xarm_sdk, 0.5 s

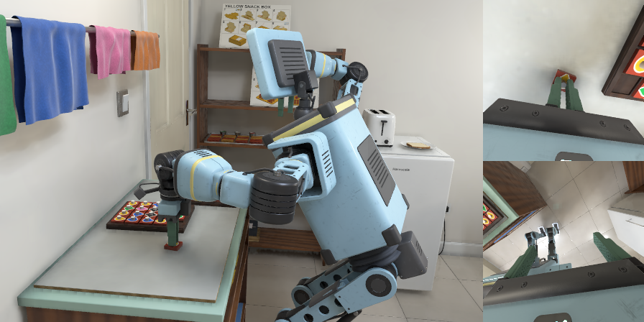R 311 -300 1133, 0 0 -100, 0 -100 0, 110. L 319 513 891, 0 0 -100, 34 -94 0, 10. Base. Camera -266 1342 1392, 41 -87 -27, -90 -43 3
right.set_servo_cartesian([310.6, -300.3, 1132.9, -180.0, 0.0, 0.0])
right.set_gripper_position(850)
left.set_servo_cartesian([319.0, 512.8, 891.0, 179.9, -0.2, 19.9])
left.set_gripper_position(79)
base.move(0.0, 0.0, 0.0)

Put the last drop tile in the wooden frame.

right.set_servo_cartesian([310.8, -300.1, 1133.0, -180.0, 0.0, 0.0])
left.set_servo_cartesian([328.5, 497.1, 928.7, 179.9, -0.2, -0.8])
left.set_gripper_position(0)
base.move(-0.1, 0.2, 0.0)
